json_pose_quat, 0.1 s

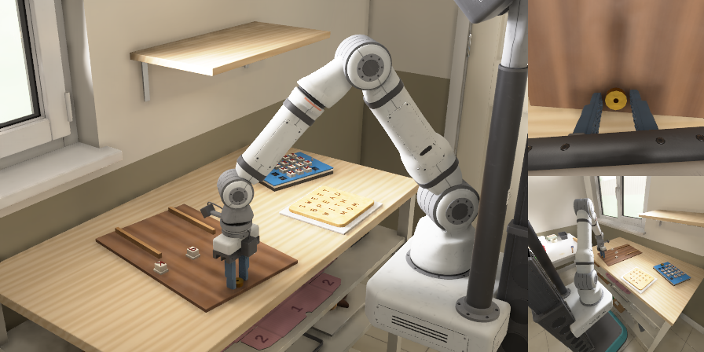R 405 351 25, 0 0 -100, -1 -100 0, 34. Base. Camera -370 1370 834, 52 -76 -40, -82 -57 0
{"arm": {"position": [0.405, 0.351, 0.025], "rotation": [0.002, 1.000, -0.006, 0.002], "gripper": 0.034}, "base": [0.000, 0.000, 0.000]}

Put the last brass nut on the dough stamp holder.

{"arm": {"position": [0.405, 0.351, 0.024], "gripper": 0.000}}
